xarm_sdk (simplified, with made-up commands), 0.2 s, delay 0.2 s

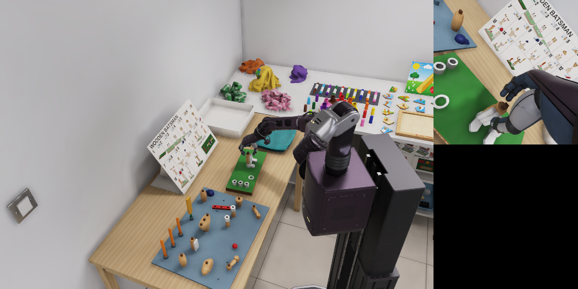R 217 -635 113, 2 -1 -100, 97 -24 2, 36, tips 13 15 104, 20 63 105, 6 64 105, -8 34 53, -18 33 48. Base. Camera 392 758 1335, -1 -77 -63, -99 8 -8
arm.set_servo_cartesian([216.7, -635.5, 113.2, 178.6, 0.2, 76.4])
arm.set_gripper_position(378)
arm.move_thumb(12.6, 14.8, 104.3)
arm.move_index(19.9, 63.0, 104.9)
arm.move_middle(5.6, 63.6, 104.9)
arm.move_ring(-8.4, 33.7, 53.3)
arm.move_little(-18.3, 32.8, 47.8)
base.move(0.0, 0.0, 0.0)

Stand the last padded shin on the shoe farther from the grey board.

arm.set_servo_cartesian([249.5, -588.4, 138.3, 178.5, 0.1, 75.1])
arm.set_gripper_position(424)
arm.move_thumb(12.6, 12.9, 104.3)
arm.move_index(19.9, 66.0, 104.9)
arm.move_middle(5.6, 65.6, 104.9)
arm.move_ring(-8.4, 33.7, 55.3)
arm.move_little(-18.2, 32.7, 49.5)
base.move(-0.1, 0.0, 0.0)
